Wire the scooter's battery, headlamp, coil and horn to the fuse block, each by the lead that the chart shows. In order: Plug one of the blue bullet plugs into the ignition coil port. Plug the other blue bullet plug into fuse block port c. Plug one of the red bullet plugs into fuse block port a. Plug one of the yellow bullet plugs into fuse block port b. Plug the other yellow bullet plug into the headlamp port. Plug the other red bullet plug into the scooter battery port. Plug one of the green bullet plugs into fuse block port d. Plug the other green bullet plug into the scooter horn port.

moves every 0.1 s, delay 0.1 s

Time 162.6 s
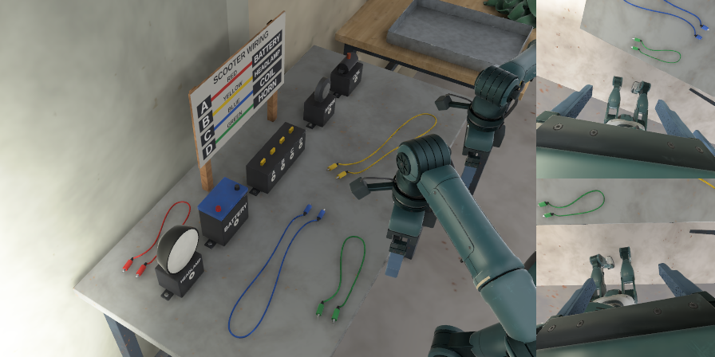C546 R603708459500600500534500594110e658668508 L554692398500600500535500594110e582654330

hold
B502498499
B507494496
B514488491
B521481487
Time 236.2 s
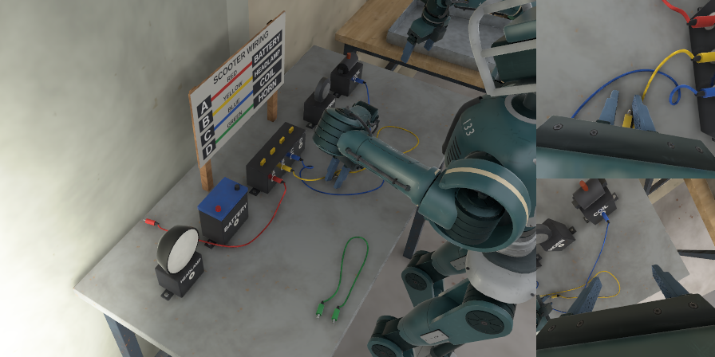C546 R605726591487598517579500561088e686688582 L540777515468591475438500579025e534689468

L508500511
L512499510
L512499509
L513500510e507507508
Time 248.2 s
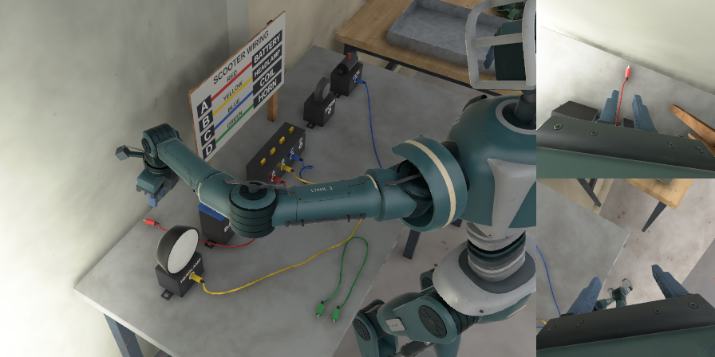C546 R664726578497598521599500515088e730688531 L426753477481598508539500592025e489687423

L488542507500496500500
L494533504
L498523503
L500514501
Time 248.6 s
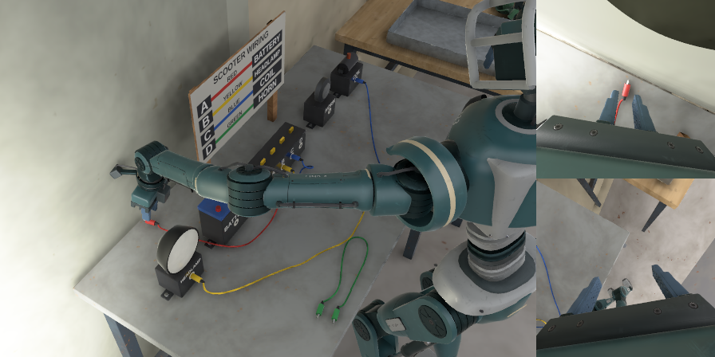C546 R664727578497598521599500515088e730688531 L421770479481598506534500594025e489694433

L500506501
hold
hold
hold
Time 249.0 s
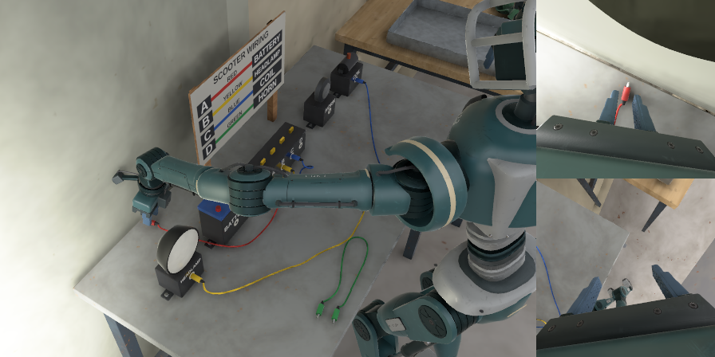C546 R664727578497598521599500515088e730688531 L421772480481598507534500594025e489694433

L500501500
L500503500
L500505501501499501500
L500505501
L500505500500499500500
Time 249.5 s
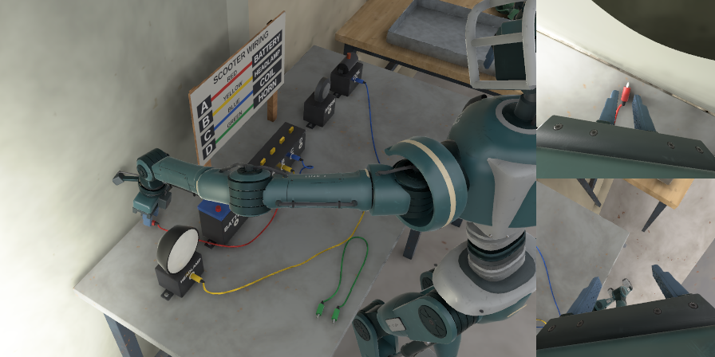C546 R664727578497598521599500515088e730688531 L421774480480598507533500594025e489695433

L500505500
L500505501
L500505501
L500504500
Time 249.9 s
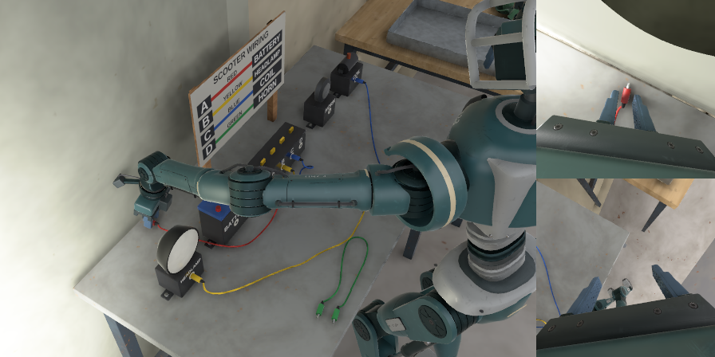C546 R664726578497598521599500515088e730688531 L421776480480598507533500595025e489696434

L500504500
L500505500
L500505500
L500505500
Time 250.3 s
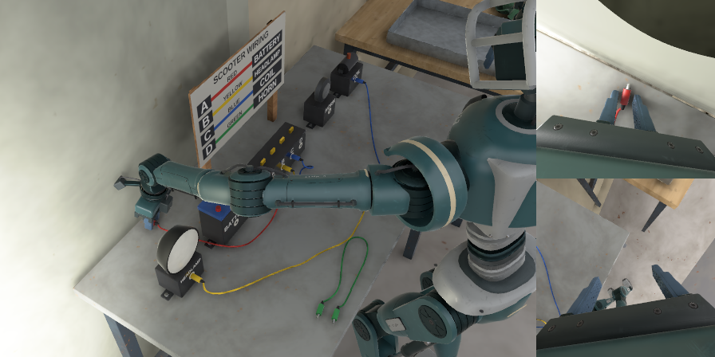C546 R664726578497598521599500515088e730688531 L421778480480598507533500595025e489697435

L500500500
hold
hold
hold
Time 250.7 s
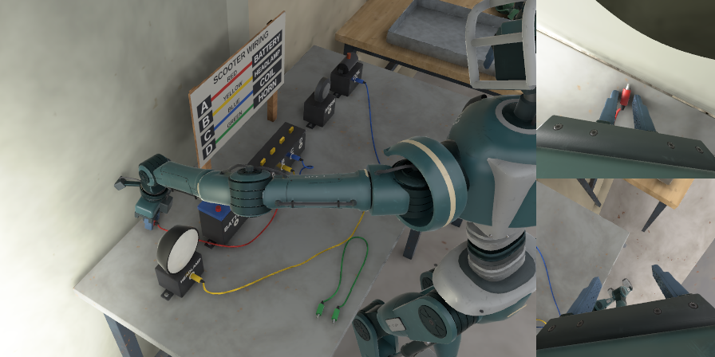C546 R664727578497598521599500515088e730688531 L421778480480598507533500595025e489697435

hold
hold
L500500500500500500475
hold
hold
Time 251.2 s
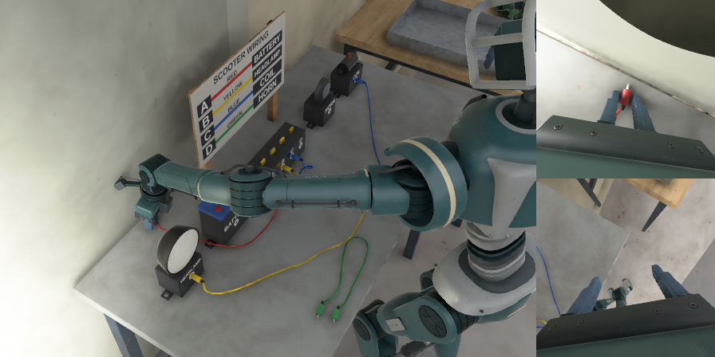C546 R664726578497598521599500515088e730688531 L421778480480598507533500595015e489697435

hold
hold
hold
L500496499
L500488499
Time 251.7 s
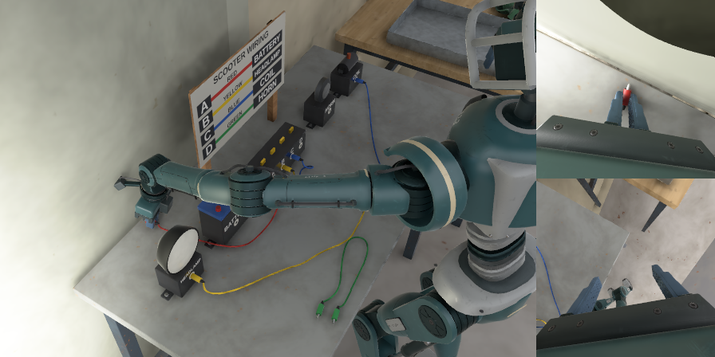C546 R664726578497598521599500515088e730688531 L421777480480598507533500595011e489697434

L502477499
L504464498
L507457496
L511455495500501500500
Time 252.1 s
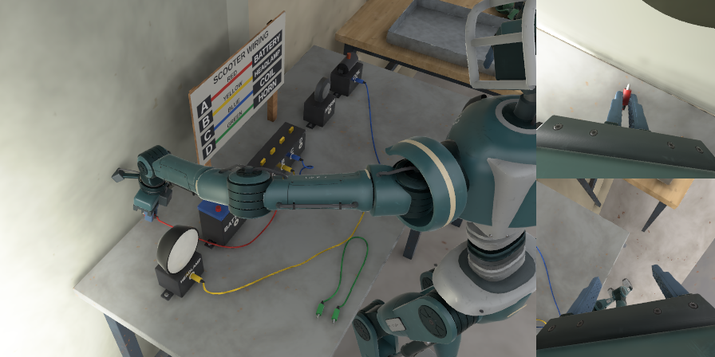C546 R664727578497598521599500515088e730688531 L422765479480598507533500595011e489690427

L516458492500504500500
L522462489500508499500
L529468486500510499500
L536476485500511499500
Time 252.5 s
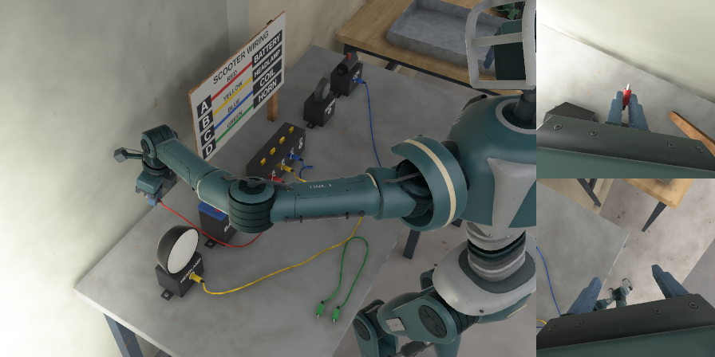C546 R664727578497598521599500515088e730688531 L431747475480598509541500591011e491687411

L540483486499511499500
L543486489499511499500
L544488493500511499500
L541491497500510499500
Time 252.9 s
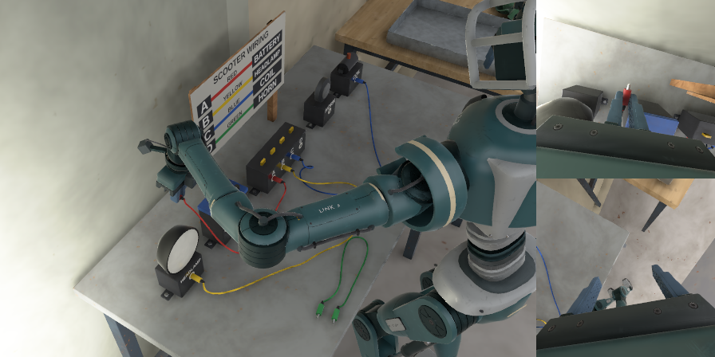C546 R664726578497598521599500515088e730688531 L449739469482598512555500583011e497691396

L534493500500508499500
L524496502
L513499502
L505501501
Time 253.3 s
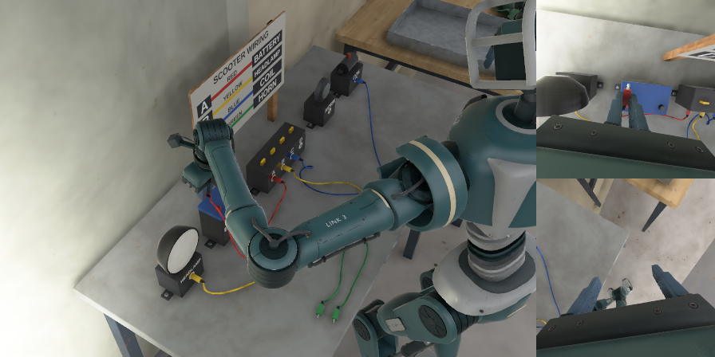C546 R664726578497598521599500515088e730688531 L461736469483598514562500578011e499693393

hold
L500500500
hold
B500499502
B501495507
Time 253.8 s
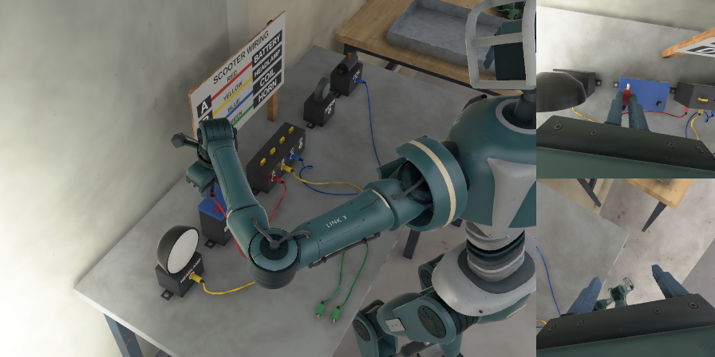C546 R664726578497598521599500516088e730688531 L462737469484598513562500578011e499693392

B501490515
B502484524
B503479531
B504475537
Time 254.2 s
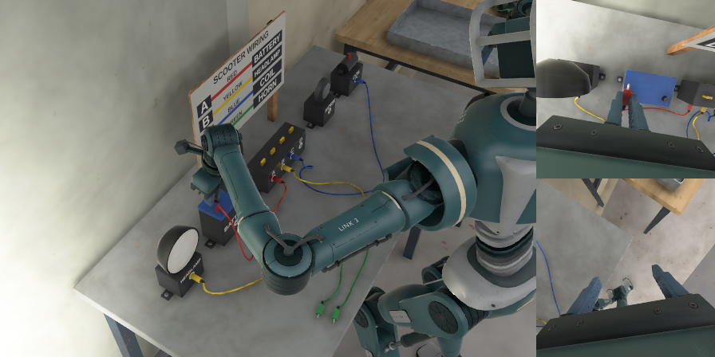C546 R660726585495598520598500522088e729688542 L466737462483598512557499582011e508693388

B504471543
B504468548
B505466551
B506465553
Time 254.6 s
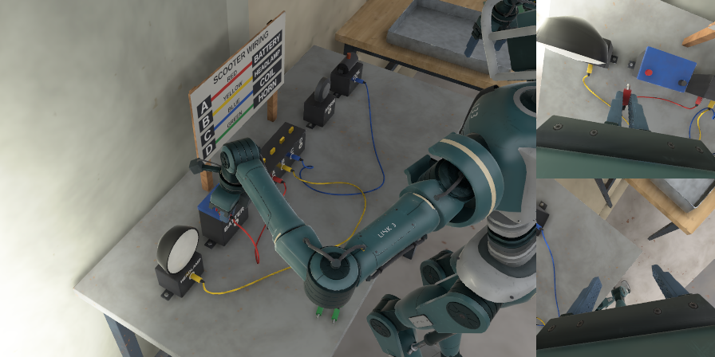C546 R651726597493598520593500536088e725688566 L477737448481598510544499590011e529693381

B506466552
B505467550
B505468549
B504471544
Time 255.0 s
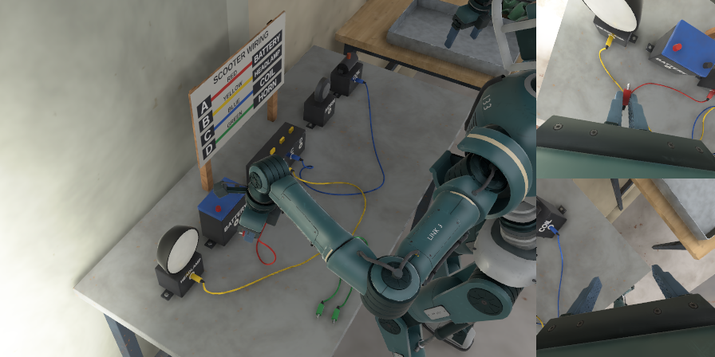C546 R639726610490598518586500550088e717688590 L490736435480598507530499596011e552693377

B504474539
B503479532
L500500500 B502484525
B501489517
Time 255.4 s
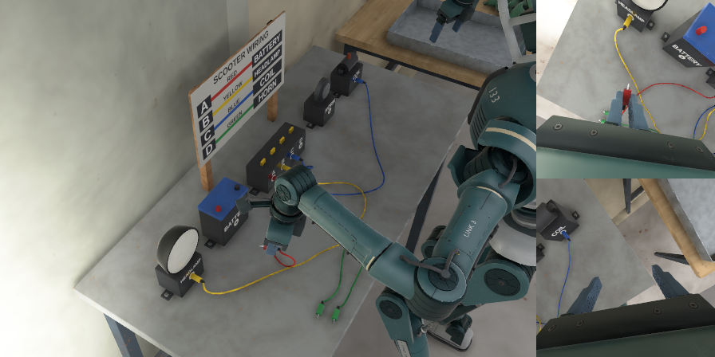C546 R630727617488598517581500559088e710688605 L500736428479598505520500598011e568693376

B501494509
hold
hold
hold
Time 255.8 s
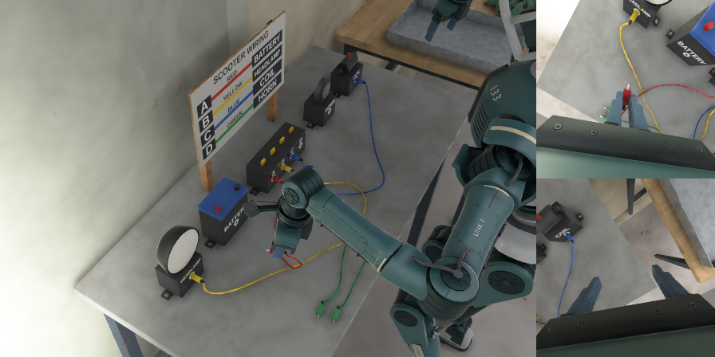C546 R628727618487598517580500560088e708688608 L502737426479598504518500598011e570693376

hold
hold
L499505506
L497512514500501500500
L495520524500505500500
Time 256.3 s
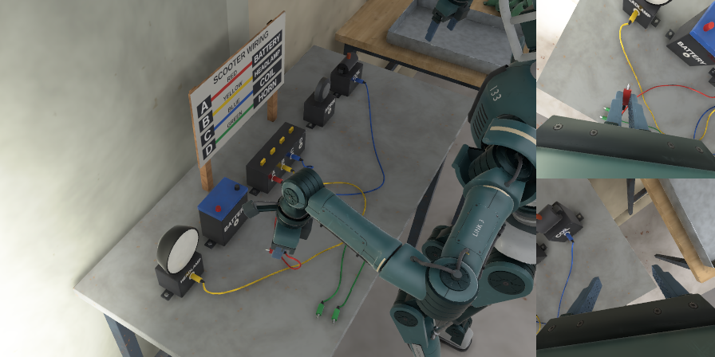C546 R628726618487598517580500560088e708688608 L501738428479598504518499598011e568692378

L494526532500509500500
L493528535500510500500
L493528535500510500500
L492528535500510500500
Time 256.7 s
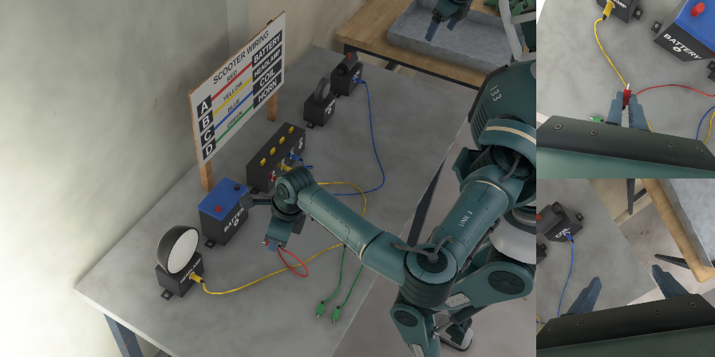C546 R628726618487598517580500560088e708688608 L499749442480598506531500595011e559689385

L491528535501510501500
L489527534501510501500
L486526533500510500500
L482523530500509500500e477500532
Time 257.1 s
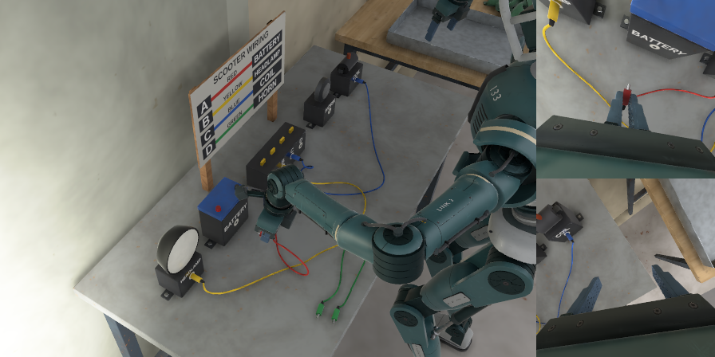C546 R628726618487598517580500560088e708688608 L494762458481598509545500589011e548689397

L481519526500508501500e481501529
L484512517500505501500e487502522
L489507509
L495502504
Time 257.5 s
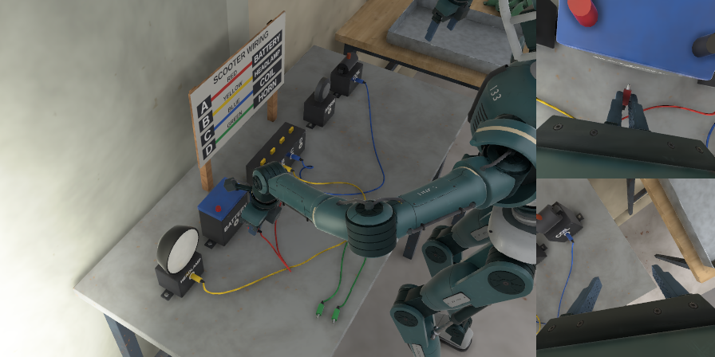C546 R628726618487598517580500560088e708688608 L487769468482598511554500584011e542690408

L499500501
hold
hold
hold
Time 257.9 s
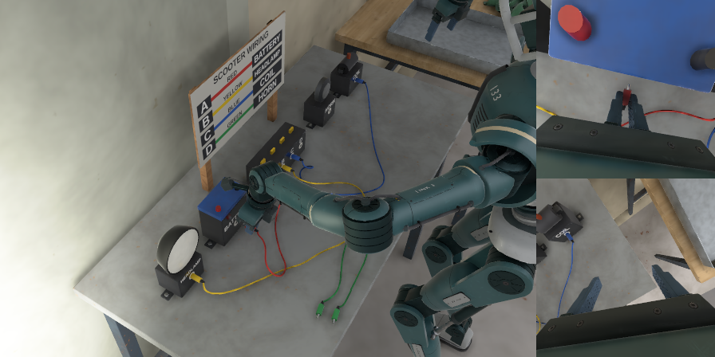C546 R628726618487598517580500560088e708688608 L486770468482598511553500585011e541690408

hold
hold
L496499499501501500500
L492498498
L492498500
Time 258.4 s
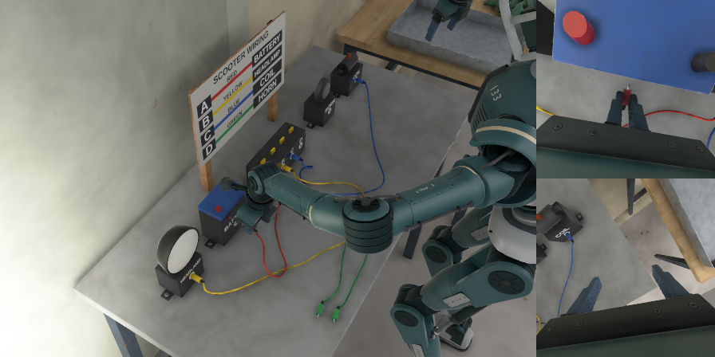C546 R628726618487598517580500560088e708688608 L485769468482598512554500584011e541690408

L494499503
L494500504
L494500504
L494500503
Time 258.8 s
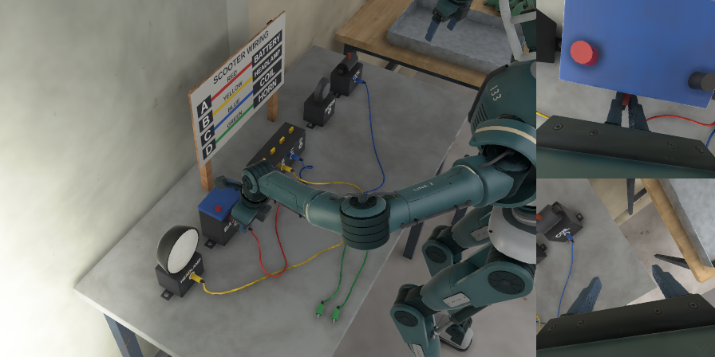C546 R628727618487598517580500560088e708688608 L482769469483598512554500584011e540691411

L494499504
L493500505
L491500505
L490500506
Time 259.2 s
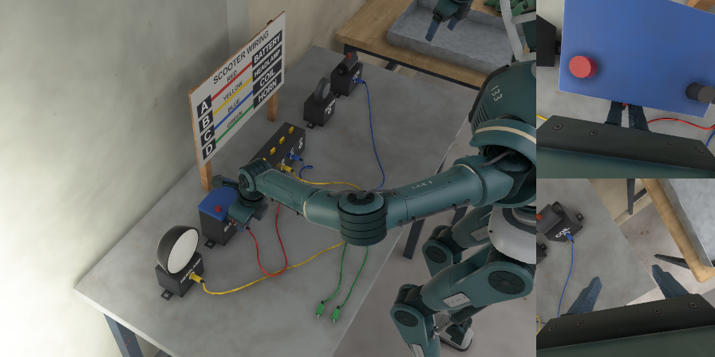C546 R629726618487598517580500560088e708688608 L481769470484598511554499584011e539691413

L489500506
L492500505
hold
hold
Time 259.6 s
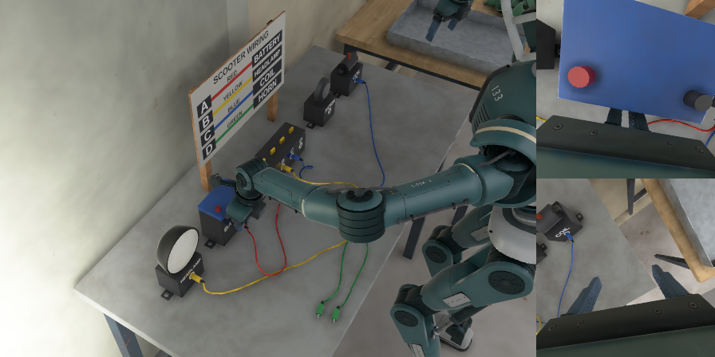C546 R629726618487598517580500560088e708688608 L480769470484598511554500584011e539691415

L497500502
L501500499
L502499499
hold
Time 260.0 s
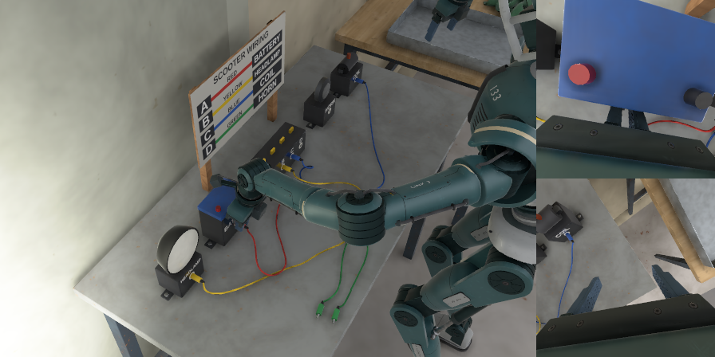C546 R628727618488598517580500560088e709688608 L480769470482598512554500584011e539691413

hold
L501499500
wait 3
L501499499500500500514
hold
hold
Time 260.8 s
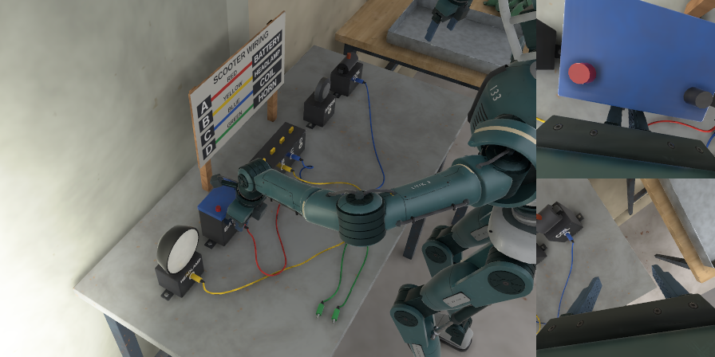C546 R628726618487598517580500560088e708688608 L480769470482598512554500584019e539691413

hold
hold
L504495497500499500500
L509489493500498500500
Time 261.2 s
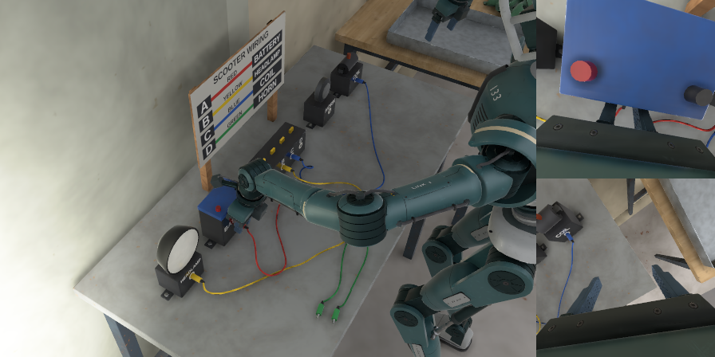C546 R628727618487598517580500560088e708688608 L481769470482598512554500584025e540690412

L512486489500493500500
L515486487500486500500
L516488485500483501500
L516491483500482501500
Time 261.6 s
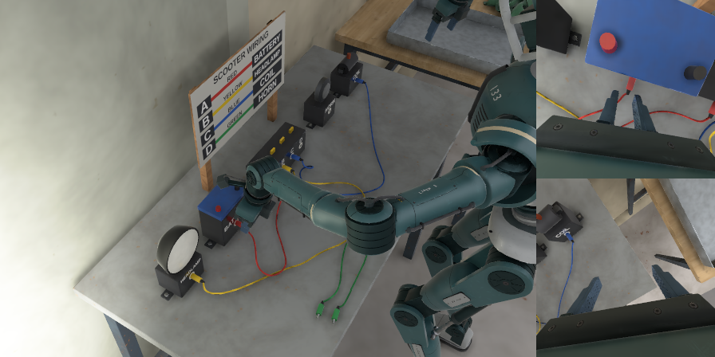C546 R628727618487598517580500560088e708688608 L486763465480598509541500591025e544688403

L516493482501482500500
L516494482501483500500
L517496481500482501500
L517498481500482501500
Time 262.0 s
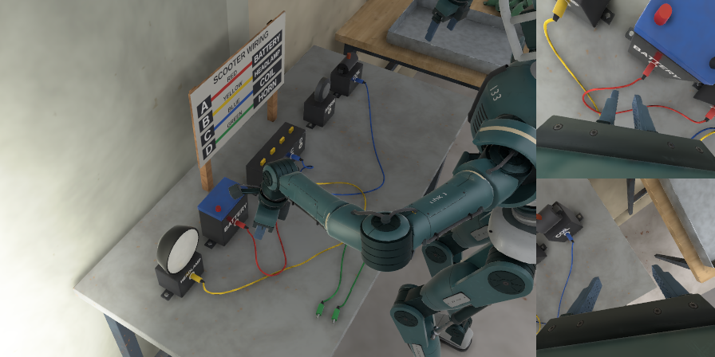C546 R628727618487598517580500560088e708688608 L493760457477597504515499599025e550688395

L516499481500482501500
L516499481499482500500
L516500480499482500500
L516501481500483501500
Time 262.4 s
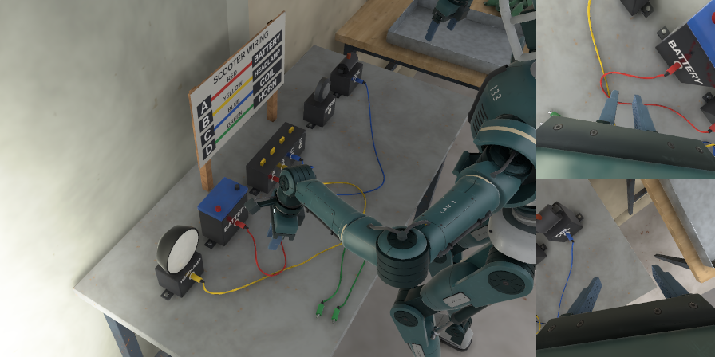C546 R628726618487598517580500560088e708688608 L501759448475597497486500599025e556690388

L516501481500483501500
L516501480500482501500
L515502480499482501500
L516502480499482500500
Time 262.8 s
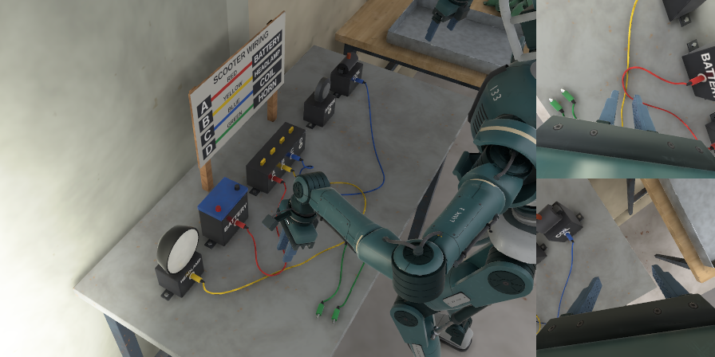C546 R628726618487598517580500560088e708688608 L508760439475596490460499592025e562691382

L516502480499483500500
L516502480499483500500
L515502481499482501500
L515503481499482501500
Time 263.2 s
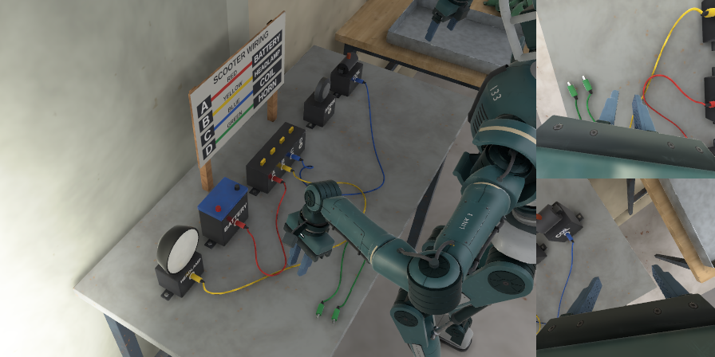C546 R628726618487598517580500560088e708688608 L514760430478596483437500578025e568693378

L516505480500482500500
L516507481499483500500
L515509482499483500500e512504495
L514512483499482500500e510505495
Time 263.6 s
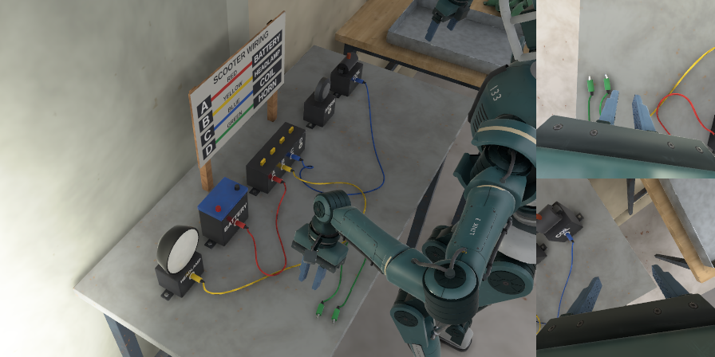C546 R628726618487598517580500560088e709688608 L521763421483596476418500558025e573694374

L511514486499483501500
L508516489499485501500
L505516493499490500500
L503514497
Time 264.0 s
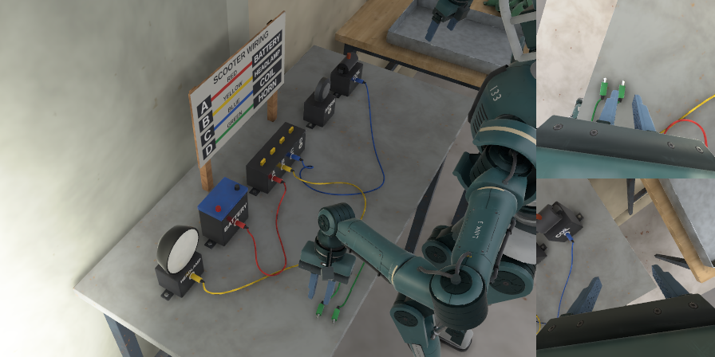C546 R628726618487598517580500560088e708688608 L526769416489595472407500536025e574694374

L501508499500499500500
hold
hold
hold
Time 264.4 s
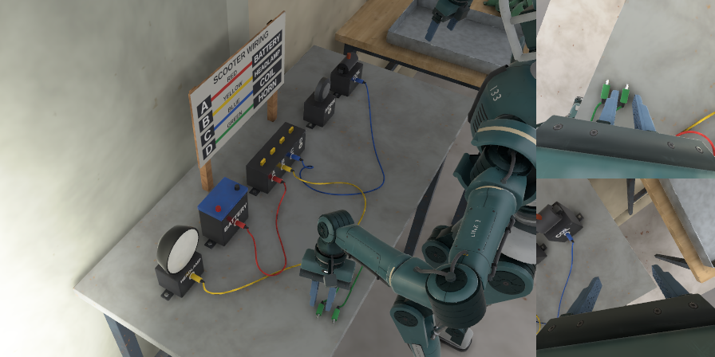C546 R628726618487598517580500560088e708688608 L526772415489595471406500534025e574694374

hold
L500500501
L499500501
L499500501
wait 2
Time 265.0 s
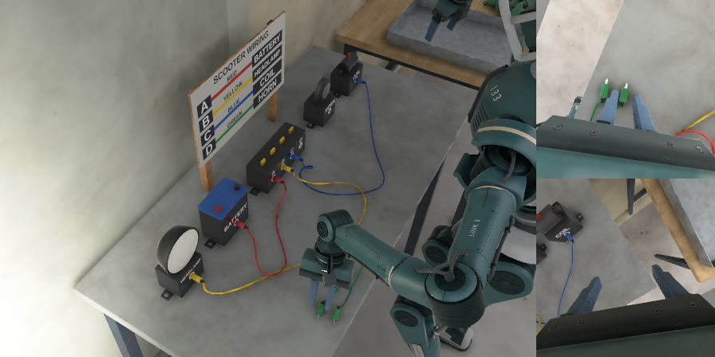C546 R628726618487598517580500560088e708688608 L526772415489595471406500534025e573694375

hold
L501502500
L501504500
L501505501
L501505500
L501505500
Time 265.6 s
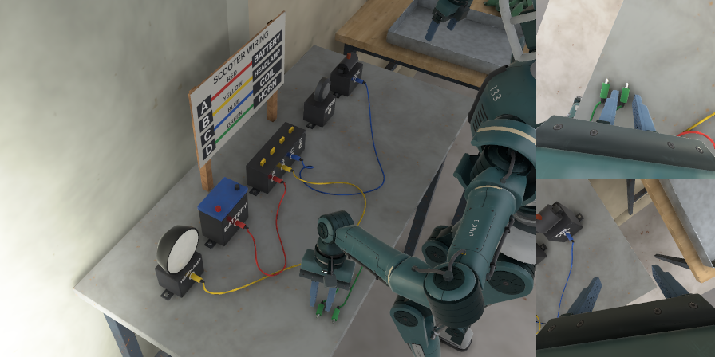C546 R628726618487598517580500560088e708688608 L526774416489595471406500534025e573694375

L500505500
L500505500
L500505500
L500505500
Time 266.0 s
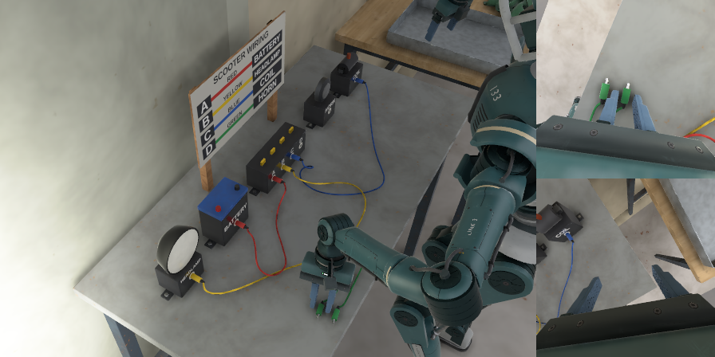C546 R628726618487598517580500560088e708688608 L526776416489595471406500534025e572694375

L500505500
L500506500
L500500500
hold
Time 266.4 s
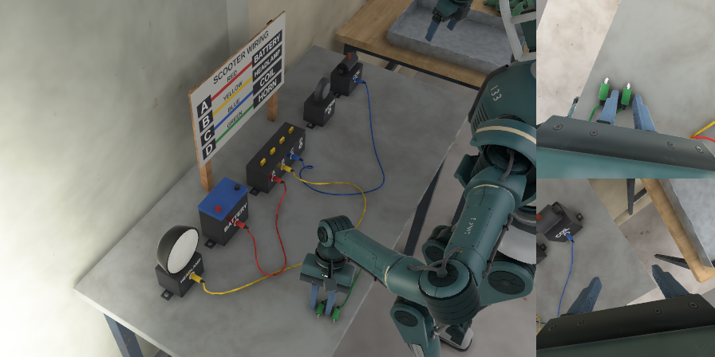C546 R629726618487598517580500560088e709688608 L526777416489595471406500534025e571694376

hold
hold
hold
hold
L499500500500500500475
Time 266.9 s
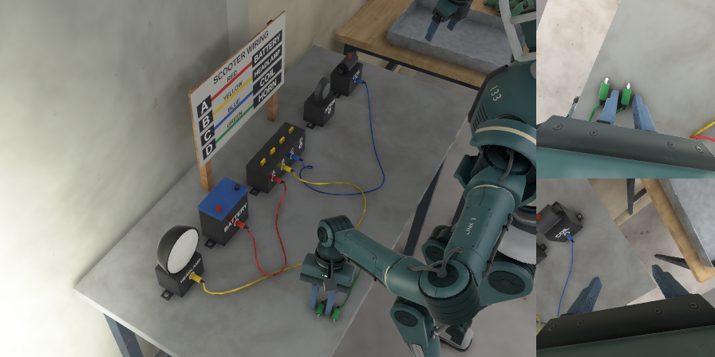C546 R628727618487598517580500560088e708688608 L526777416489595471406500534025e571694376

L499500501
hold
hold
hold
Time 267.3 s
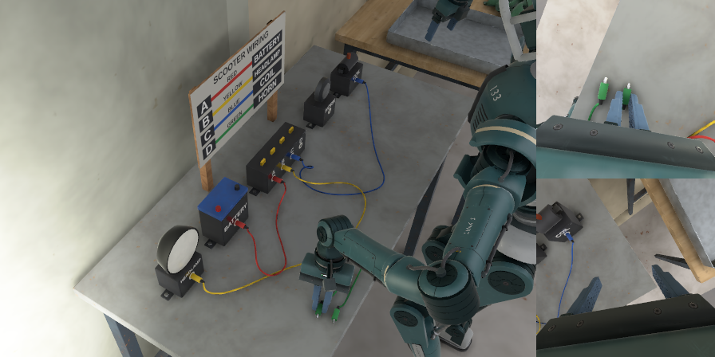C546 R628726618487598517580500560088e708688608 L526777416489595471406500534012e571694376

hold
L500499500
L500492500
L498483502500502500500
L494472509500508500500
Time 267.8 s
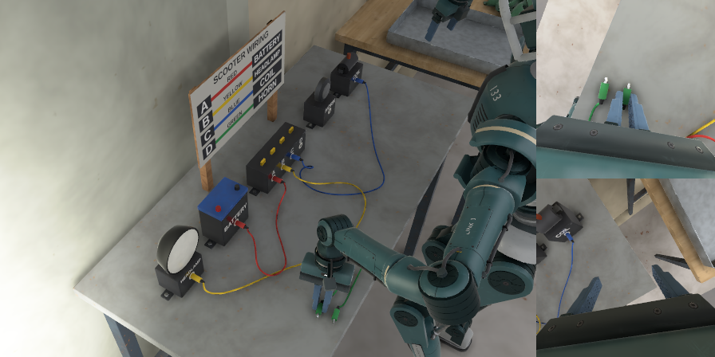C546 R628726618487598517580500560088e708688608 L526775416489595471406500535011e572694375

L489465517500514500500
L484469525500517500500
L480476533500518500500
L478484538499518500500
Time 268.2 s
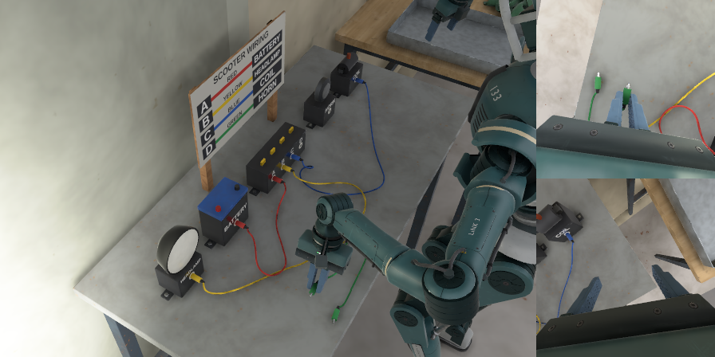C546 R628726618487598517580500560088e708688608 L521761425483595475416499554011e567693378

L478490541500518500500
L483494543500518500500
L489497545500518500500e473492527
L496499546501518500500e475492527
